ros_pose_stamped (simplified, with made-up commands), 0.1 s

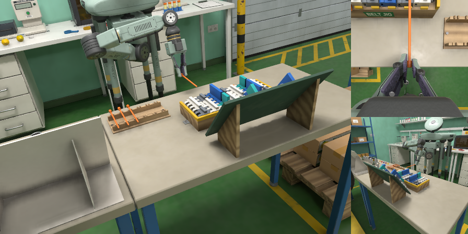R 617 98 948, 34 -1 -94, 0 -100 1, 11. Base. Camera 1792 -378 1462, -81 29 -51, 39 91 -10
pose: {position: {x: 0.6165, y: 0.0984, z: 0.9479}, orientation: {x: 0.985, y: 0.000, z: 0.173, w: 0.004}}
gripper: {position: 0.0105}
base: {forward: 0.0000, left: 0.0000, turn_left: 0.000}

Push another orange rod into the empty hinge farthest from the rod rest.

pose: {position: {x: 0.6106, y: 0.1539, z: 0.9349}, orientation: {x: 0.985, y: 0.001, z: 0.173, w: 0.000}}
gripper: {position: 0.0000}
base: {forward: 0.0002, left: 0.0002, turn_left: 0.000}
